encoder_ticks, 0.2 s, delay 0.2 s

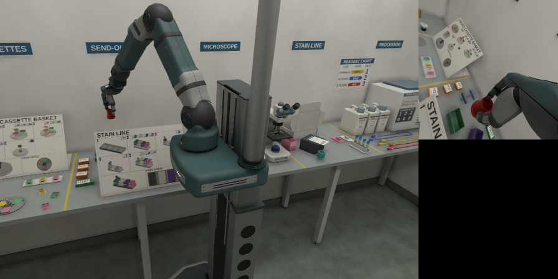R joints 63 28 106 9 0, 340 -519 339, 0 -1 -100, 45 -89 1, 17, tips 15 23 124, 15 66 125, 7 45 63. Torso joints 756. Base. Camera 324 804 796, -32 -84 -43, -94 34 3
2768,2362,3251,2154,2049,17,15,23,124,15,66,125,7,45,63,756,0,0,2048

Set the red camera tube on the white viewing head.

2770,2360,3253,2153,2048,1,18,39,120,18,51,120,7,45,63,756,-73,4,1969
